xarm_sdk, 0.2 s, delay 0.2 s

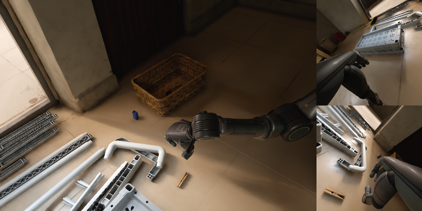R 748 -260 100, -9 -9 -99, 73 -69 0, 16, tips 21 32 128, 20 80 129, 7 52 89, -12 48 79, -26 46 71. L 593 264 229, 0 0 -100, -100 0 0, 114, tips 18 13 147, 25 -124 148, 5 -125 149, -15 -125 145, -33 -123 122. Camera 785 284 870, 3 -72 -69, -99 6 -10
right.set_servo_cartesian([747.7, -259.9, 100.3, 179.9, 7.2, 46.6])
right.set_gripper_position(121)
right.move_thumb(20.6, 31.9, 128.4)
right.move_index(20.5, 80.3, 129.4)
right.move_middle(7.3, 51.7, 88.7)
right.move_ring(-11.5, 47.9, 78.9)
right.move_little(-25.6, 46.3, 71.0)
left.set_servo_cartesian([593.2, 264.3, 228.7, 179.9, 0.1, -90.0])
left.set_gripper_position(850)
left.move_thumb(17.9, 12.6, 147.0)
left.move_index(25.1, -124.1, 148.4)
left.move_middle(4.8, -124.5, 149.1)
left.move_ring(-14.9, -125.1, 144.7)
left.move_little(-33.4, -123.0, 122.4)

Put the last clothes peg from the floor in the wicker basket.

right.set_servo_cartesian([746.1, -185.7, 66.2, 179.7, 8.0, 43.0])
right.set_gripper_position(124)
right.move_thumb(20.6, 32.1, 128.5)
right.move_index(20.2, 79.5, 129.4)
right.move_middle(7.2, 51.8, 89.1)
right.move_ring(-11.6, 48.5, 78.8)
right.move_little(-25.3, 46.1, 71.4)
left.set_servo_cartesian([593.2, 264.2, 228.7, 180.0, 0.1, -90.0])
